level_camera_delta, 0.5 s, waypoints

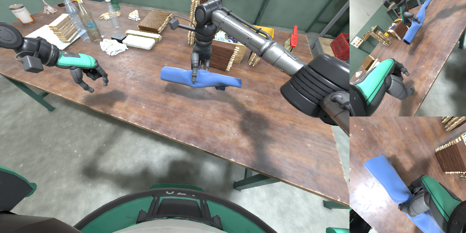R 80 373 437, -5 82 -57, 7 57 82, 28, tips 20 18 125, 19 63 127, 4 58 127, -13 55 122, -28 52 109. L -277 332 352, 0 100 -1, -76 0 -65, 20, tips 15 -22 124, 16 -72 125, 6 -43 74, -10 -41 66, -21 -39 60. Base. Head 4 52. Camera 526, -1 83 55, 100 1 0

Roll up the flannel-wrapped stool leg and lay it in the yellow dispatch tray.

R499499500500500500485t498535490i501478492m500488494r501495498l501500499 L499500500500500500499t500500500i500500500m500500500r500500500l501500499 B501516512
